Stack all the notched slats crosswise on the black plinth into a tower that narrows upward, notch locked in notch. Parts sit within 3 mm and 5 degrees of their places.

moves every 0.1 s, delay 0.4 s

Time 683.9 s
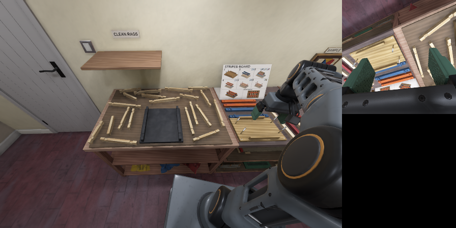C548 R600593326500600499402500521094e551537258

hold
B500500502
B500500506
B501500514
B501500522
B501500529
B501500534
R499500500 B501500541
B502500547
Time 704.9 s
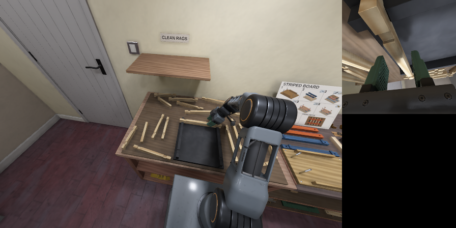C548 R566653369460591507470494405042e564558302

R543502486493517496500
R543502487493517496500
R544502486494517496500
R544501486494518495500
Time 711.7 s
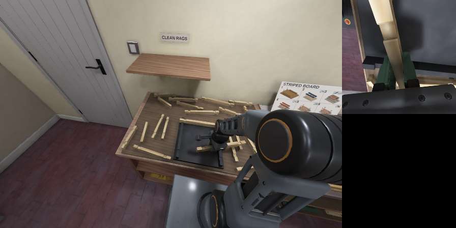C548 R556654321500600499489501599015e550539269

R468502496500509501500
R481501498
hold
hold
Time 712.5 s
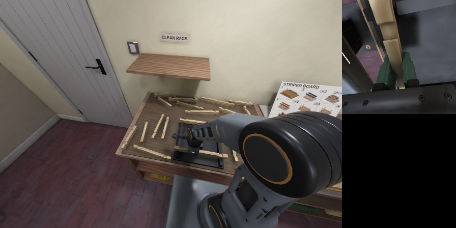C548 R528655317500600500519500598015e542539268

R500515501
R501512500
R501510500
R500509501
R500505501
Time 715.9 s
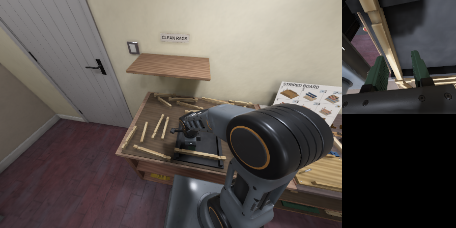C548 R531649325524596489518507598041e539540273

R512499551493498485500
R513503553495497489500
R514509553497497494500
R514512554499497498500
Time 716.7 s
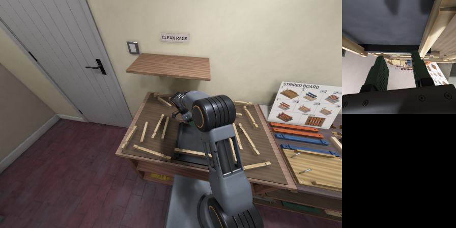C548 R539647364559576474517519597041e530562306

R510517549510496517500
R509515545510496517500
R508513539510496515500
R507511533509497513500
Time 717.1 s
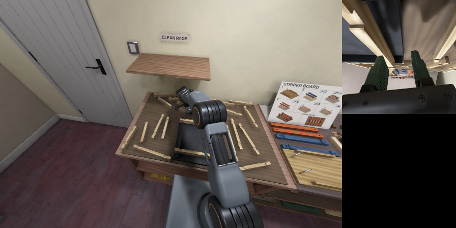C548 R545654386550585482511514598041e533576318

R503507519
R501502507503499503500
hold
hold
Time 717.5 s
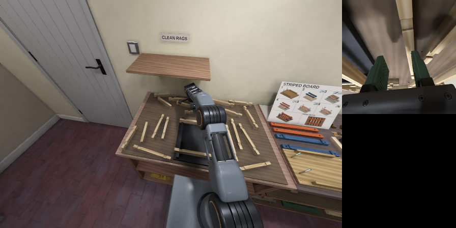C548 R548660403531595495504503600041e539588324

R499508501500500501500
R499516501
R501520501
R502517501
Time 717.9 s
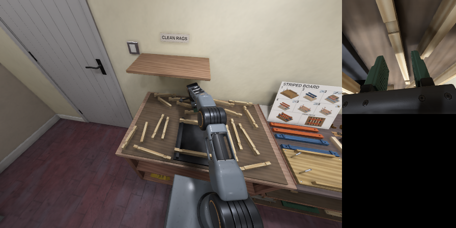C548 R549661407527596499503500600041e541591326

R503514500
R503511500
R502507499
hold
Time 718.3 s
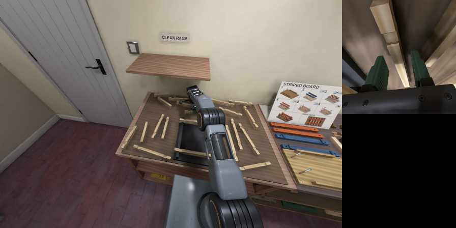C548 R549667407526597499503500600041e542594327

hold
hold
R500500500500500500460
R500500500500500500460
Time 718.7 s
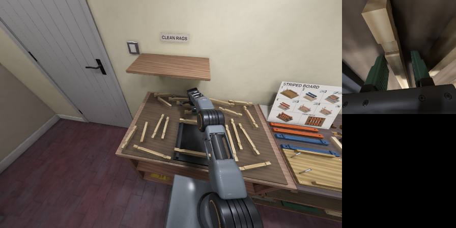C548 R550671407526597499503500600041e542597327

R500500500500500500460
hold
R500500500500500500460
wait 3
R500497500500499500500
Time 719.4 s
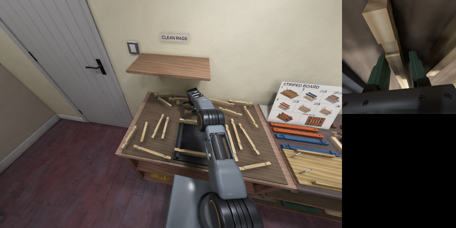C548 R550671407526597499503500600031e542597327

R500486500503495498500
R500473498506490496500
R499464493508487494500
R499463487508485493500
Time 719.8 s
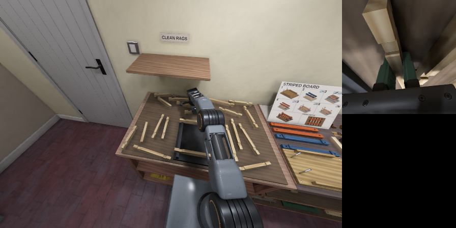C548 R550671407526597499503500600016e542597327

R497466480508484492500
R495469474508484491500
R494471469507484491500
R493472466505484491500
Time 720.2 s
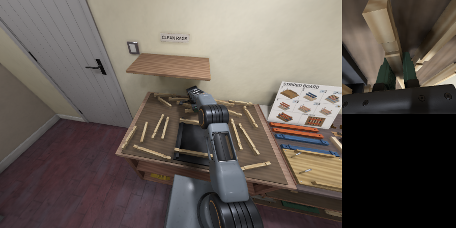C548 R550662406530595510491493599016e541584323

R492472463503484492500
R491472462502484492500
R490471459501483492500
R488472457499482493500
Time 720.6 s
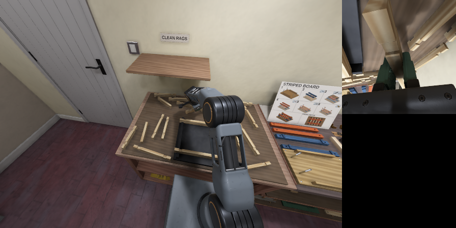C548 R548649396537589528466484593016e539563309

R485476455496482494500
R481482454494483495500
R475491455492483497500
R471499457490483498500
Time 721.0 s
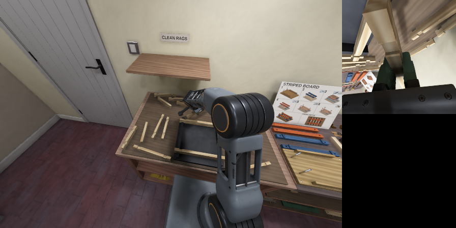C548 R544637380538583542443486581016e539548291

R469505459489483500500
R470509462489484501500
R471515465488484503500
R474521470488485504500
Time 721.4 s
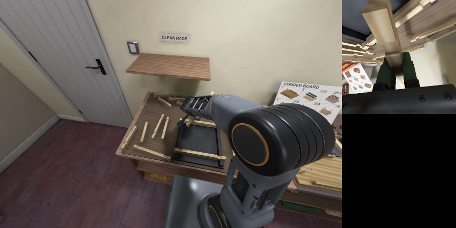C548 R536629361532583545423495564016e540540272

R479530477488485505500
R485536484489485505500
R492536492490487505500
R496531496493491504500
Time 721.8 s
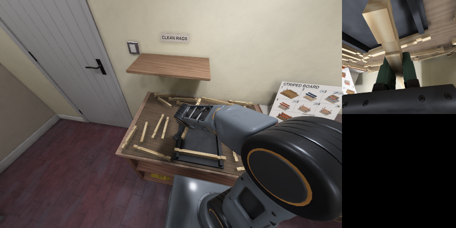C548 R524632345521590539410502544016e541538263

R499518499496495502500
R500506500
hold
hold
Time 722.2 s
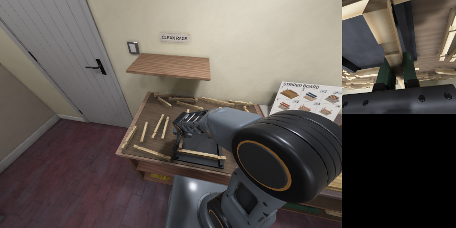C548 R518646337508596528403501524016e539539268

R500506500
R500513499
R500515499501500500500
R500513500
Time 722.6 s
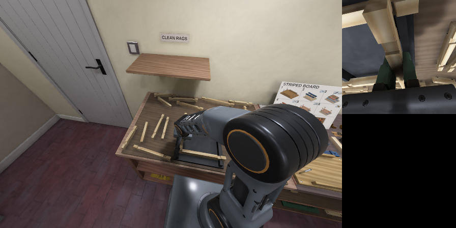C548 R517650337505597524402500519016e537540272

R500510500
R500508500
R500505500
R501502500
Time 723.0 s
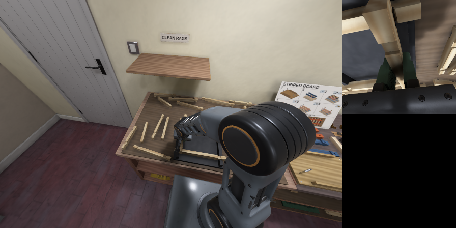C548 R517654337505597525402500519016e536541275

hold
hold
R500500500500500500512
hold
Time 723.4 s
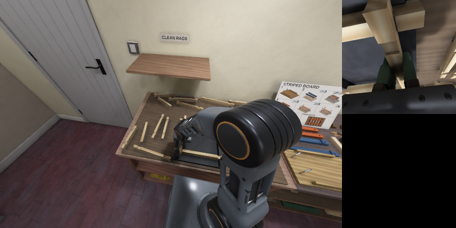C548 R517658337505597525402500519016e535542278

hold
hold
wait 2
R501498500
R501487501501502500500
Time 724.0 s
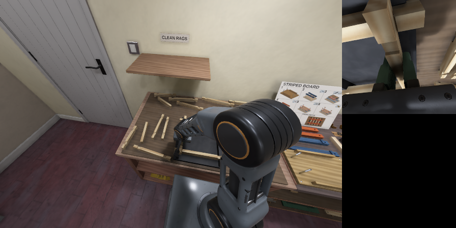C548 R517658337505597525402500519016e535542278

R503474503503506501500
R510466510505510502500
R519467520507514502500
R527479531508516502500
